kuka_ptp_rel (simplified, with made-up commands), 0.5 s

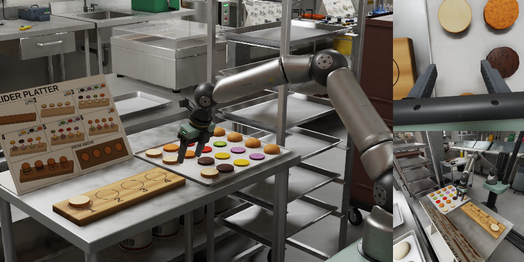R joints 25 47 50 82 130 -51 36, 709 56 51, 35 0 -94, 1 -100 0, 66. Torso joints 459. Camera -555 1243 725, 68 -66 -32, -69 -72 0

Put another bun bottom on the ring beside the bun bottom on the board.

PTP_REL {A1 7.56, A2 -5.00, A3 4.09, A4 11.86, A5 0.75, A6 5.39, A7 -4.74}
